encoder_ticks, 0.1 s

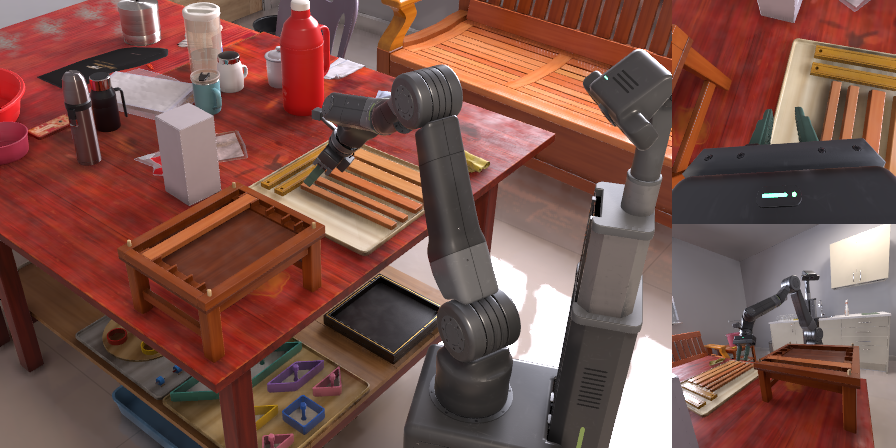R joints 45 35 74 31 45 125, 520 -419 134, 58 -6 -81, -11 -99 0, 31. Torso joints 295. Base. Camera -37 1224 1201, 24 -79 -57, -96 -28 -1
2555,2449,2894,2397,2563,3467,31,295,0,0,2048

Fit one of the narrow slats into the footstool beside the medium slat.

2579,2471,2909,2373,2494,3536,31,295,0,0,2048
